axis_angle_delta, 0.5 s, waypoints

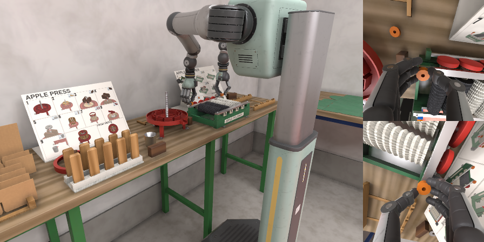R 535 -412 113, -1 0 -100, 90 44 -1, 21, tips 0 -19 144, 23 15 146, 0 20 146, -23 11 144. L 544 -95 113, 1 1 -100, 5 -100 -1, 17, tips 0 18 145, 23 -11 144, 0 -17 146, -23 -16 145. Base. Camera -423 928 499, 67 -66 -34, -70 -71 -1

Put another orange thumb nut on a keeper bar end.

right position: -0.6 0.2 0.0; rotation: 0.00 0.00 -1.00 59.7; gripper: 0.6; thumb: 0.0 1.3 -0.5; index: 0.0 -0.5 -0.2; middle: 0.0 -1.3 -0.4; ring: 0.0 0.0 0.0
left position: -0.6 -0.9 -0.1; rotation: 0.01 0.01 -1.00 60.3; gripper: 0.2; thumb: 0.0 -1.4 -0.6; index: 0.0 0.0 0.0; middle: 0.0 0.8 -0.2; ring: 0.0 0.9 -0.3
base: 0.0 0.0 0.0
